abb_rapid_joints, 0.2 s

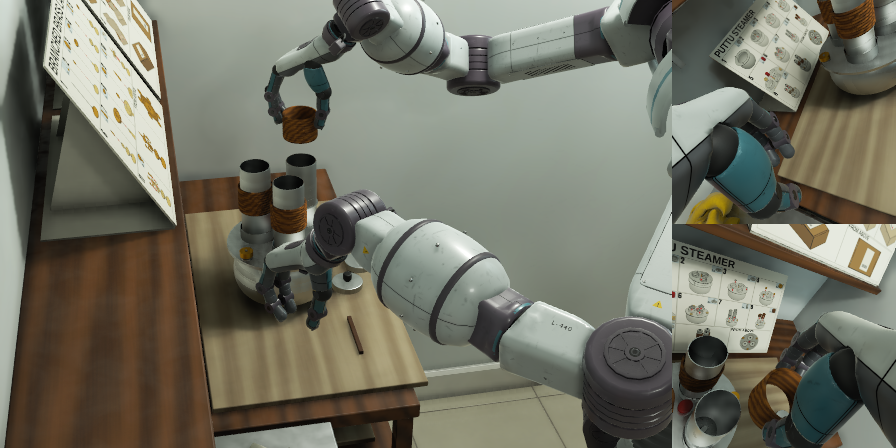R joints 70 32 -44 110 30 -109 62, 723 -139 342, 0 1 -100, 95 -32 -1, 59, tips 21 17 153, 34 97 155, 8 96 155. L joints 54 63 -44 111 64 -61 11, 660 305 205, 0 0 -100, -87 49 0, 33, tips 22 -31 153, 34 -84 155, 9 -84 154. Torso joints 539. Base. Camera 452 1608 1174, 10 -85 -52, -99 -12 1
T_ROB_R: MoveAbsJ [69.7,31.5,-44.0,110.4,30.3,-109.4,62.2], vmax, fine, tool0;
T_ROB_R: g_MoveTo 59.3;
T_ROB_R: Set_thumb [21.5,16.8,153.2];
T_ROB_R: Set_index [34.1,96.6,154.8];
T_ROB_R: Set_middle [8.1,96.4,154.7];
T_ROB_L: MoveAbsJ [54.0,62.7,-43.9,111.1,64.5,-60.8,10.6], vmax, fine, tool0;
T_ROB_L: g_MoveTo 32.7;
T_ROB_L: Set_thumb [22.0,-31.1,153.5];
T_ROB_L: Set_index [33.7,-84.1,154.5];
T_ROB_L: Set_middle [9.1,-84.3,154.4];
Set_torso [538.9];
Set_base [0.0,0.0,0.0];

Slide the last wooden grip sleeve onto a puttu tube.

T_ROB_R: MoveAbsJ [72.7,28.0,-48.2,109.1,28.4,-115.2,70.3], vmax, fine, tool0;
T_ROB_R: g_MoveTo 44.9;
T_ROB_R: Set_thumb [22.5,38.7,150.1];
T_ROB_R: Set_index [32.8,85.6,153.5];
T_ROB_R: Set_middle [8.2,85.1,152.3];
T_ROB_L: MoveAbsJ [53.8,62.7,-44.0,111.1,64.4,-60.6,10.6], vmax, fine, tool0;
T_ROB_L: g_MoveTo 32.5;
T_ROB_L: Set_thumb [21.8,-31.2,153.5];
T_ROB_L: Set_index [34.2,-84.6,154.7];
T_ROB_L: Set_middle [9.3,-84.2,154.8];
Set_torso [539.8];
Set_base [-0.1,0.1,0.0];
